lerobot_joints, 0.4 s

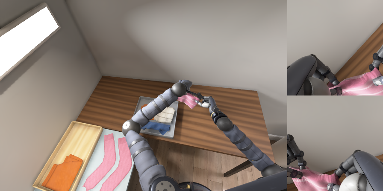R joints 37 9 -47 100 -5 -51 103, 623 91 202, 42 79 -44, 91 -39 16, 0, tips 16 39 123, 17 53 125, 7 45 63, -10 43 56, -22 42 51. L joints 71 41 -60 97 51 -70 33, 651 164 240, 18 -2 -98, -94 30 -18, 0, tips 15 -41 123, 17 -55 124, 7 -45 62, -10 -43 56, -22 -42 51. Torso joints 670. Base. Camera 54 213 972, 58 24 -78, 21 -97 -14
{"right_j1.pos": 36.7, "right_j2.pos": 8.6, "right_j3.pos": -47.5, "right_j4.pos": 99.8, "right_j5.pos": -4.9, "right_j6.pos": -51.4, "right_j7.pos": 102.9, "right_grip.pos": 0, "right_thumb_x.pos": 15.7, "right_thumb_y.pos": 39.3, "right_thumb_z.pos": 123.4, "right_index_x.pos": 16.7, "right_index_y.pos": 53.4, "right_index_z.pos": 124.5, "right_middle_x.pos": 6.7, "right_middle_y.pos": 44.7, "right_middle_z.pos": 62.6, "right_ring_x.pos": -10.3, "right_ring_y.pos": 42.9, "right_ring_z.pos": 55.9, "right_little_x.pos": -22.1, "right_little_y.pos": 41.7, "right_little_z.pos": 50.9, "left_j1.pos": 71.3, "left_j2.pos": 41.0, "left_j3.pos": -59.6, "left_j4.pos": 97.4, "left_j5.pos": 50.8, "left_j6.pos": -69.7, "left_j7.pos": 32.6, "left_grip.pos": 0, "left_thumb_x.pos": 14.8, "left_thumb_y.pos": -40.8, "left_thumb_z.pos": 123.2, "left_index_x.pos": 16.6, "left_index_y.pos": -54.6, "left_index_z.pos": 124.3, "left_middle_x.pos": 6.8, "left_middle_y.pos": -45.0, "left_middle_z.pos": 62.4, "left_ring_x.pos": -10.2, "left_ring_y.pos": -42.8, "left_ring_z.pos": 56.2, "left_little_x.pos": -22.0, "left_little_y.pos": -41.9, "left_little_z.pos": 51.2, "t1.pos": 669.8, "forward.pos": 0.0, "left.pos": 0.0, "turn_left.pos": 0.0}

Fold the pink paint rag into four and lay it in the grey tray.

{"right_j1.pos": 44.7, "right_j2.pos": 2.6, "right_j3.pos": -52.5, "right_j4.pos": 87.6, "right_j5.pos": 0.2, "right_j6.pos": -48.8, "right_j7.pos": 96.2, "right_grip.pos": 0, "right_thumb_x.pos": 18.7, "right_thumb_y.pos": 67.7, "right_thumb_z.pos": 110.0, "right_index_x.pos": 21.7, "right_index_y.pos": 26.5, "right_index_z.pos": 110.5, "right_middle_x.pos": 6.7, "right_middle_y.pos": 44.8, "right_middle_z.pos": 62.6, "right_ring_x.pos": -10.8, "right_ring_y.pos": 42.8, "right_ring_z.pos": 55.2, "right_little_x.pos": -21.7, "right_little_y.pos": 41.7, "right_little_z.pos": 50.9, "left_j1.pos": 64.6, "left_j2.pos": 50.5, "left_j3.pos": -55.5, "left_j4.pos": 95.9, "left_j5.pos": 56.4, "left_j6.pos": -58.7, "left_j7.pos": 33.3, "left_grip.pos": 0, "left_thumb_x.pos": 18.8, "left_thumb_y.pos": -67.1, "left_thumb_z.pos": 109.9, "left_index_x.pos": 21.4, "left_index_y.pos": -29.2, "left_index_z.pos": 111.2, "left_middle_x.pos": 6.8, "left_middle_y.pos": -45.0, "left_middle_z.pos": 62.4, "left_ring_x.pos": -10.3, "left_ring_y.pos": -43.0, "left_ring_z.pos": 56.1, "left_little_x.pos": -21.7, "left_little_y.pos": -41.9, "left_little_z.pos": 51.2, "t1.pos": 670.2, "forward.pos": 0.0, "left.pos": 0.0, "turn_left.pos": 0.0}
